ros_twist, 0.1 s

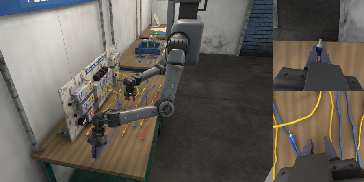R 373 28 74, 5 -37 -93, -99 -13 0, 33. L 424 624 68, 6 39 -92, 99 -15 0, 14. Base. Camera 37 1250 871, 20 -85 -49, -97 -22 -2

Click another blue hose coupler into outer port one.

right_twist: {linear: {x: 0.000, y: 0.000, z: 0.000}, angular: {x: 0.00, y: 0.00, z: 0.00}}
right_gripper: {position: 0.033}
left_twist: {linear: {x: 0.000, y: 0.000, z: 0.000}, angular: {x: 0.00, y: 0.00, z: 0.00}}
left_gripper: {position: 0.000}
cmd_vel: {linear: {x: 0.000, y: 0.000}, angular: {z: 0.00}}
